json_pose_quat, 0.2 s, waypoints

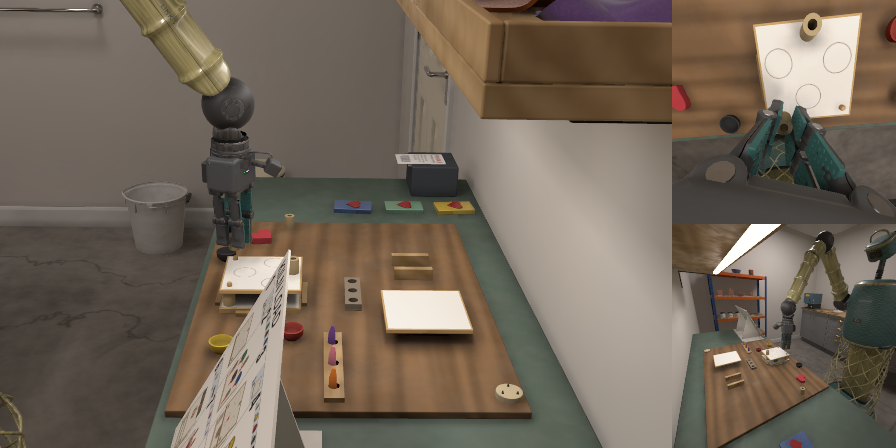R 745 -123 111, 1 0 -100, -39 -92 0, 15. Base. Camera 867 -1416 660, 4 92 -38, 100 -4 2
{"arm": {"position": [0.745, -0.123, 0.111], "rotation": [0.001, 0.980, -0.197, 0.006], "gripper": 0.015}, "base": [0.000, 0.000, 0.000]}

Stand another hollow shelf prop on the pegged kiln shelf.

{"arm": {"position": [0.745, -0.110, 0.106], "rotation": [-0.001, 0.983, -0.182, 0.006], "gripper": 0.010}}
